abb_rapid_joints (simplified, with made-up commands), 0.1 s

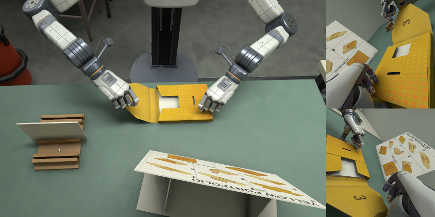R joints 61 55 -56 100 89 -52 -18, 598 -184 73, 16 21 -97, 59 77 26, 30, tips 16 16 107, 16 78 108, 6 44 75, -10 41 66, -21 40 59. L joints 48 42 -48 103 66 -53 -5, 589 104 15, 17 -21 -96, -62 73 -27, 30, tips 16 -16 107, 16 -78 108, 6 -44 74, -10 -40 66, -22 -39 60. Torso joints 564. Camera 1067 -108 832, -50 5 -86, 5 100 3
T_ROB_R: MoveAbsJ [61.0,54.7,-56.0,99.5,89.4,-51.5,-17.7], v10, fine, tool0;
T_ROB_R: g_MoveTo 29.7;
T_ROB_R: Set_thumb [16.2,16.1,106.8];
T_ROB_R: Set_index [15.9,77.9,107.7];
T_ROB_R: Set_middle [5.8,43.7,74.6];
T_ROB_R: Set_ring [-9.9,40.6,65.6];
T_ROB_R: Set_little [-21.4,39.5,59.3];
T_ROB_L: MoveAbsJ [47.5,42.1,-48.2,103.3,66.0,-52.8,-4.7], v10, fine, tool0;
T_ROB_L: g_MoveTo 29.6;
T_ROB_L: Set_thumb [15.9,-16.0,106.8];
T_ROB_L: Set_index [15.9,-77.7,107.8];
T_ROB_L: Set_middle [6.2,-43.6,74.3];
T_ROB_L: Set_ring [-9.8,-40.1,66.0];
T_ROB_L: Set_little [-21.7,-39.2,59.7];
Set_torso [564.4];

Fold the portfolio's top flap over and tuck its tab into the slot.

T_ROB_R: MoveAbsJ [66.9,50.6,-56.8,100.0,86.1,-57.4,-10.3], v300, fine, tool0;
T_ROB_R: g_MoveTo 29.3;
T_ROB_R: Set_thumb [16.4,16.7,106.3];
T_ROB_R: Set_index [15.5,77.9,107.6];
T_ROB_R: Set_middle [5.8,43.9,74.0];
T_ROB_R: Set_ring [-9.9,40.7,65.6];
T_ROB_R: Set_little [-21.2,39.5,59.2];
T_ROB_L: MoveAbsJ [47.5,42.1,-48.3,103.2,66.0,-52.9,-4.7], v20, fine, tool0;
T_ROB_L: g_MoveTo 29.4;
T_ROB_L: Set_thumb [15.6,-15.5,106.0];
T_ROB_L: Set_index [16.0,-76.2,108.3];
T_ROB_L: Set_middle [6.0,-43.5,73.9];
T_ROB_L: Set_ring [-9.8,-40.2,65.9];
T_ROB_L: Set_little [-21.4,-39.2,59.8];
